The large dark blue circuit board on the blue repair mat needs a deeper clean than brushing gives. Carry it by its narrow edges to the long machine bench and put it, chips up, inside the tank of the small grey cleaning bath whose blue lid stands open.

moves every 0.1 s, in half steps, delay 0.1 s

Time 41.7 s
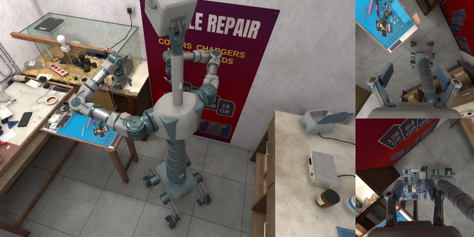C551 R507753541519597515560500420059e573712547 L421734501499600501586500552096e376711440

B489489476
B494494488
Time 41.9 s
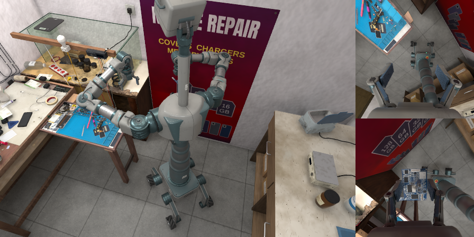C551 R519753539520597514555500416059e585711541 L431734504499600501589500547096e382711446

B498496494
B500492489
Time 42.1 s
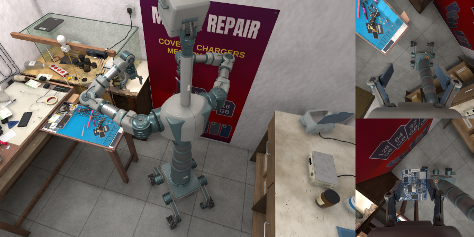C551 R524753539520597513553500415059e589711539 L435734505499600501590500545096e384711448

B500484477
B499476465
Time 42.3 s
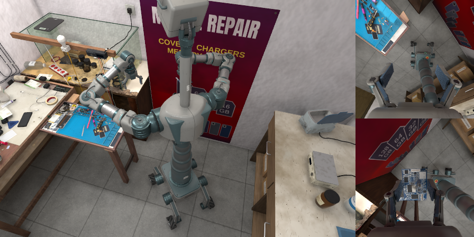C551 R525753539521597513552500415059e592711538 L435734506500600501590499543096e386711451

B498468455
B497462446
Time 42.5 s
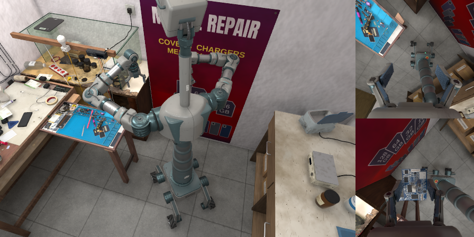C551 R533752539523597512548500412059e603712536 L442735512501600501592498539096e392711460

B496457437
B495454431
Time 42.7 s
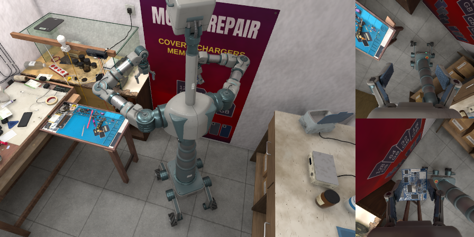C551 R552753541523597510540500408059e621712531 L459734521501600501595499531096e404710474

B494452426
B494451424
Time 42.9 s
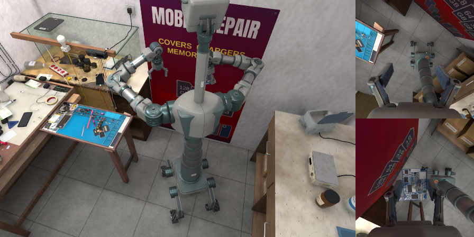C551 R575753541523597507530500405059e641712522 L480734530500600501598500521096e420710489

B494450423
B494451424
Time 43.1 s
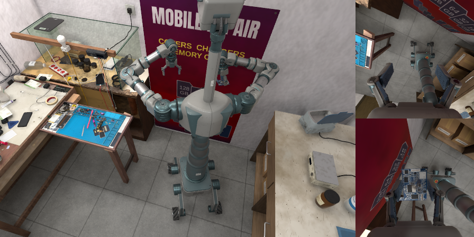C551 R598753536524597505519500402059e662712511 L503734537500600501600500509096e438711503

B495452427
B496455433
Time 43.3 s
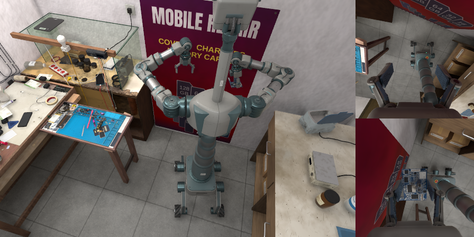C551 R621753530524597502507500400059e680712498 L526734542500600501600500497096e457711515

B496460440
B497466448
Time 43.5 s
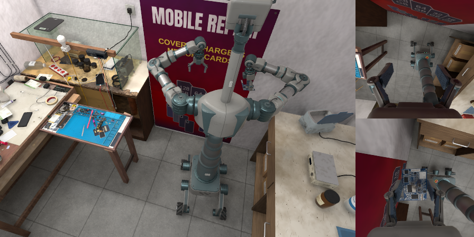C551 R641753522524597499497500400059e697712484 L549734543500600501599500487096e476711524

B498472457
B498479468
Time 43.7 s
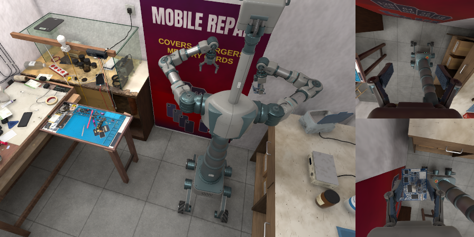C551 R657753514524597497489500401059e708712472 L566734543500600501598500479096e492711530

R489496502498500499500 L489500502 B499486479
R490494501
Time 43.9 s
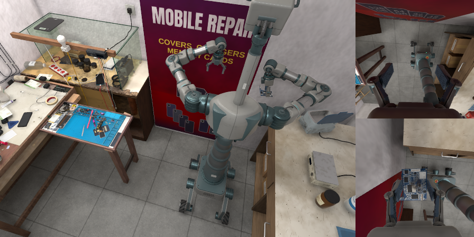C551 R665753508524597496483500401059e714711464 L577734542500600501596500474096e501711533

hold
hold
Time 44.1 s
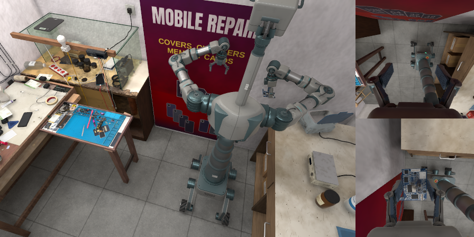C551 R668753506523597495482500402059e716711462 L580734542500600501596500472096e504711534

hold
R502498497
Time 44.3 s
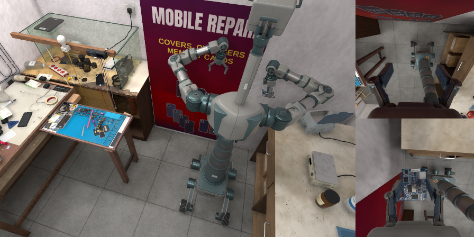C551 R666753507524597495482499402059e716711462 L578734542501600501596500472096e503711533

hold
hold
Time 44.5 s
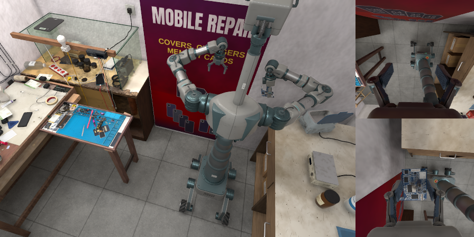C551 R666753507524597495482499402059e716711462 L578734542501600501596499472096e504711534

hold
hold
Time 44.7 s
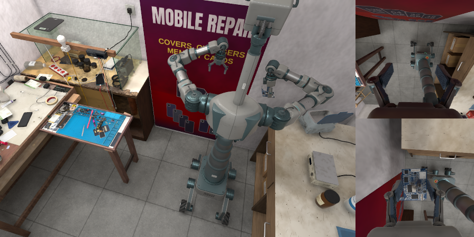C551 R667753507524597495482499402059e717712461 L579734542501600501596500472096e505711534

hold
R512498493500508500500e504494491
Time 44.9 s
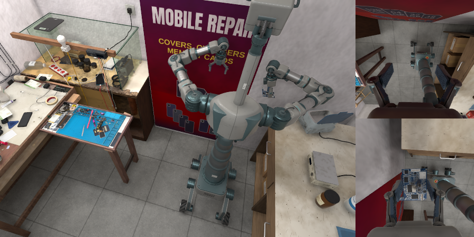C551 R667753507524597495482499402059e717712461 L579734542500600501596500472096e505711534

R531502487500516500500e515482471
R556504477500526500500e522470445
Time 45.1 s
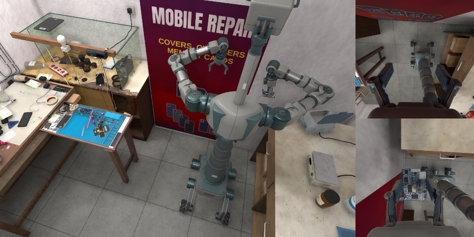C551 R668753506524597494480499402059e717711460 L579734542501600501596500472096e505711534

R576506469500534500500e525468430
R589510464502536501500e526490421
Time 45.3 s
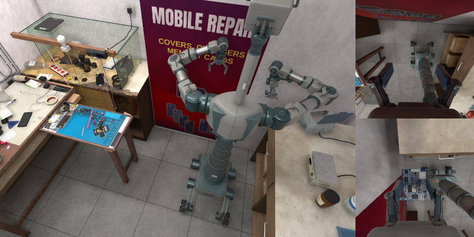C551 R674754504523597492471499404059e720708454 L579734542501600501596500472096e505711534

R594510464503536499500e524508422
R597510464501538498500
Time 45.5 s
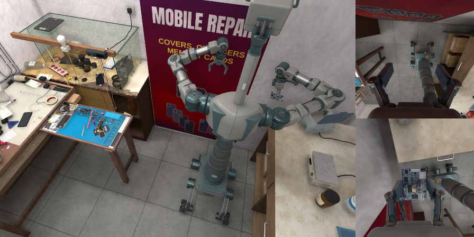C551 R684755501521597489458499409059e723706445 L579734542501600501596500472096e505711534

R594510464498538499500
R594508464498536499500
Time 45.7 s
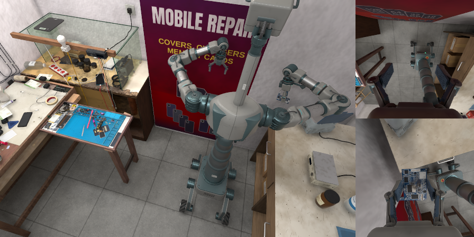C551 R695757497519597487445500417059e726708436 L579734542501600501596500472096e505711534

R594508464499536497500
R594506464499536497500
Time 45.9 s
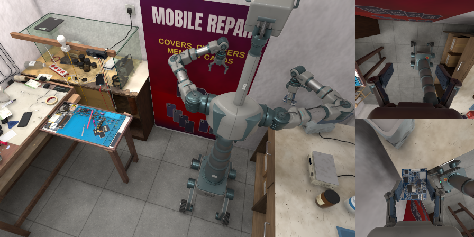C551 R705758494517597484434499425059e727710429 L579734542501600501596500472096e505711534

R594506467499536497500
R594506467501536498500
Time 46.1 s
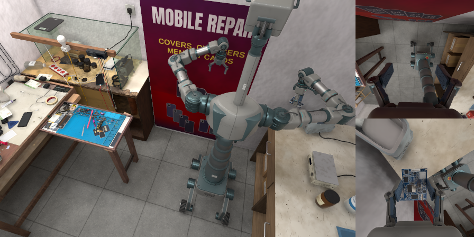C551 R716759490515597481424499435059e728712423 L579734542501600501596500472096e505711534

R594504467501536498500e499500473
R594502467499536497500
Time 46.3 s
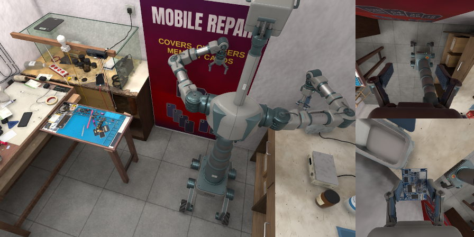C551 R727761487512597479416499446059e728713418 L579734542501600501596500472096e505711534

R592502468499536497500
R582502471499536497500
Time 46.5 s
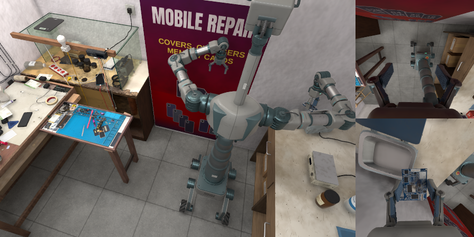C551 R738761484509597478409499459059e728713415 L579734542501600501596500472096e505711534

R571500478499534497500
R549498485499528497500
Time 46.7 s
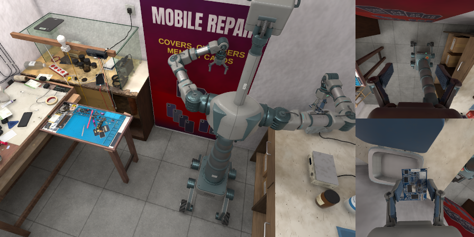C551 R747762480506597477404499472059e728713414 L579734542501600501596500472096e505711534

R526496491501520498500
R509494497501510498500
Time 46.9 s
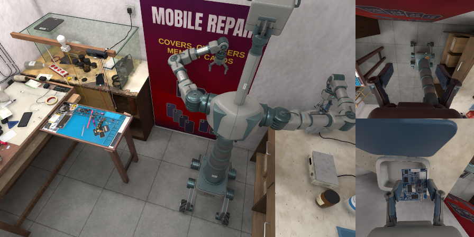C551 R754763479503597476401499483059e728713415 L579734542501600501596500472096e505711534

hold
hold
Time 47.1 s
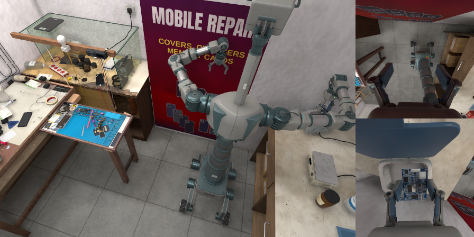C551 R755762478503597476401500488059e728713415 L579734542501600501596500472096e504711534

R498496499
R498496499
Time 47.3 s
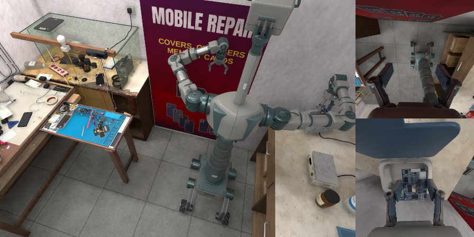C551 R755762478503597476401500488059e728713415 L579734542501600501596500472096e504711534

hold
hold
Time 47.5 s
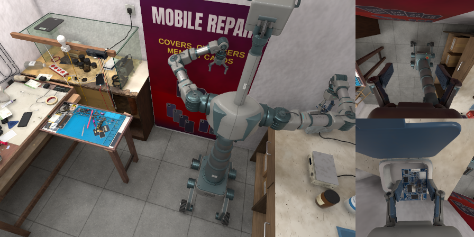C551 R755762478503597476401500488059e728713415 L579734542501600501596500472096e504711534

hold
hold
R497494498
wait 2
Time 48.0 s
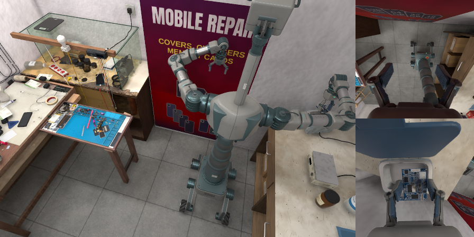C551 R755762478503597476401500488059e728713415 L579734542501600501596500472096e504711534

hold
R501506496
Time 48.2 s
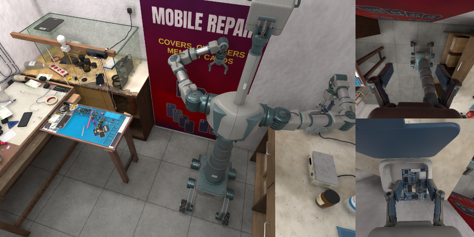C551 R755762478503597476401500488059e728713415 L579734542501600501596500472096e504711534

R504520493
R507534490
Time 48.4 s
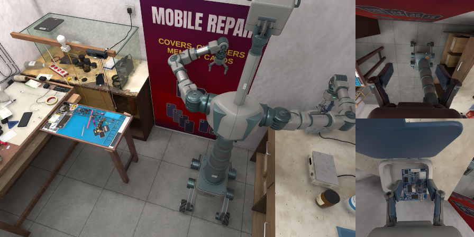C551 R756764478503597476401500488059e728714415 L579734542501600501596500472096e504711534

R508542491501500498500
R504546493
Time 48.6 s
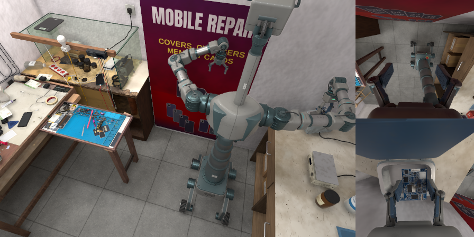C551 R757768477503597476401500488059e728714415 L579734542501600501596500472096e504711534

R501548496
R499546497
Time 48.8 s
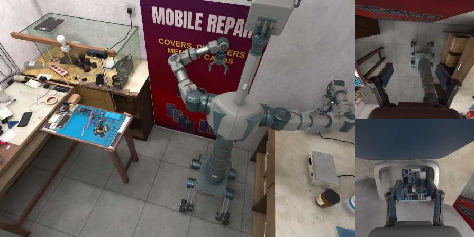C551 R758774477503597476401500488059e728715414 L579734542501600501596500472096e504711534

R498544499
R497538498
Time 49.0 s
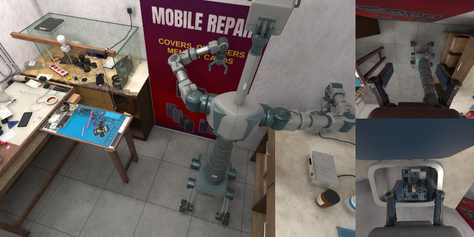C551 R758780477503597476401500488059e728716414 L579734542501600501596500472096e504711534

R497530498
R498518499
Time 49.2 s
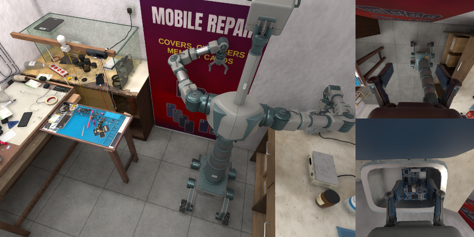C551 R758784477503597476401500488059e728717415 L579734542501600501596500472096e504711534

R498506499
R496500499
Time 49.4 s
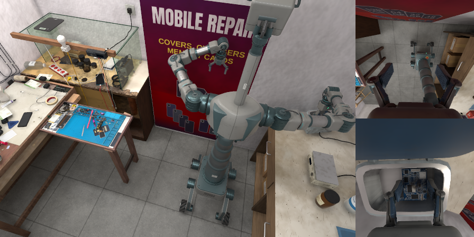C551 R758786477503597476401500488059e728718415 L579734542501600501596500472096e504711534

R496498499
hold
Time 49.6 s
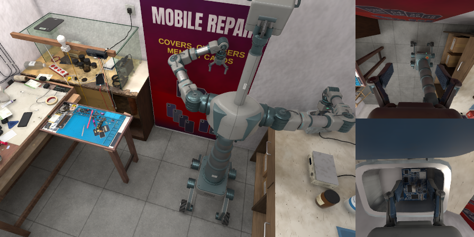C551 R758787477503597476401500488059e728718415 L579734542501600501596500472096e504711534

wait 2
R497500498
R497504498
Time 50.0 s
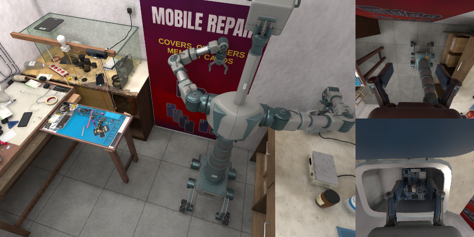C551 R758787477503597476401500488059e728718415 L579734542501600501596500472096e504711534

R497504498
R498504499500498500500
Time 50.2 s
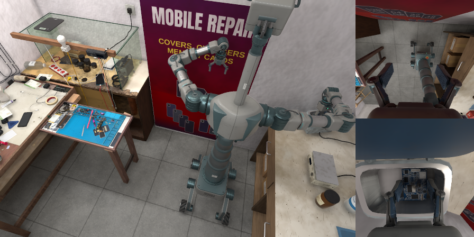C551 R757788477503597476401500488059e728718415 L579734542501600501596500472096e504711534

R498506499
R497506498
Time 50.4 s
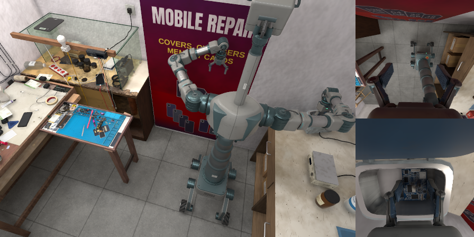C551 R758788477503597476401500487059e728718416 L579734542501600501596500472096e504711534

R497504498
R497504498
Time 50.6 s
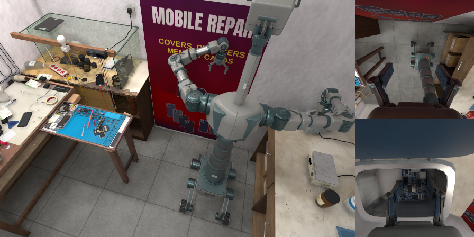C551 R758790477503597476401500487059e728718416 L579734542501600501596500472096e504711534

R498504499
R498504499
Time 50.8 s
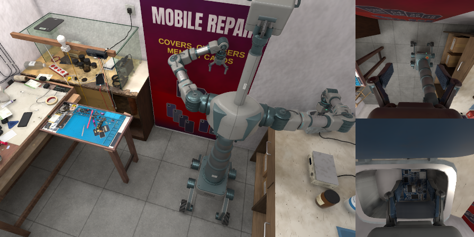C551 R758791476503597476401500487059e728718416 L579734542501600501596500472096e504711534

R497506501
R498496499
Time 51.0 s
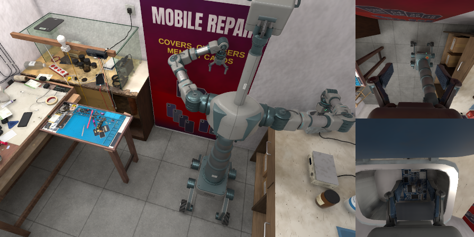C551 R758791476503597476401500487059e728719416 L579734542501600501596500472096e504711534

hold
hold
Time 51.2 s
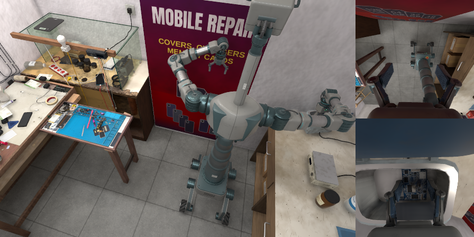C551 R757791477503597476401500487059e728719417 L579734542501600501596500472096e504711534

hold
R497496498
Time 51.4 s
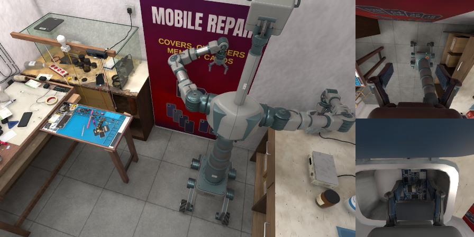C551 R758791476503597476401500487059e728719416 L579734542501600501596500472096e505711534

hold
R497496498500500500510
R498496499500500500505
hold
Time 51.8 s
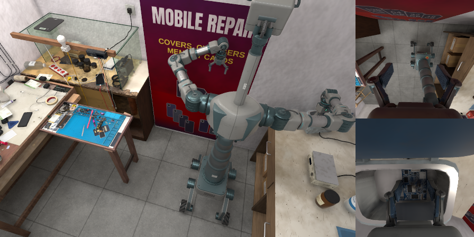C551 R758791476503597476401500487059e728719416 L579734542501600501596500472096e505711534

hold
hold
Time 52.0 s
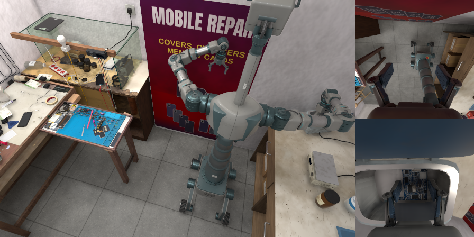C551 R758791476503597476401500487064e728719416 L579734542501600501596500472096e505711534

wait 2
R498488499
R498478499
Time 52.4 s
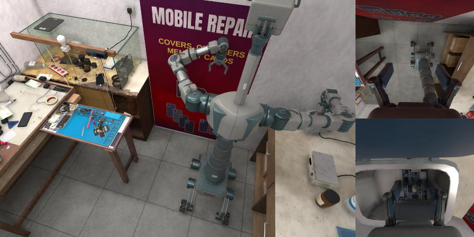C551 R758791477503597476401500487064e728719416 L579734542501600501596500472096e505711534

R497460498
R497440498
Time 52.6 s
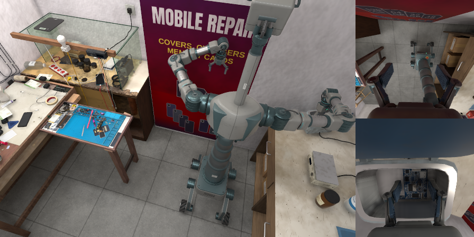C551 R758789477503597476401500487064e728718416 L579734542501600501596500472096e504711534

R497424498
R497414498
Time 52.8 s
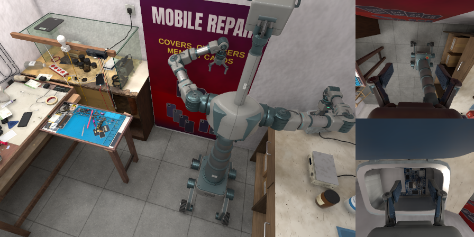C551 R758783477503597477401500487064e728717415 L579734542501600501596500472096e504711534

R488412497
R475416498
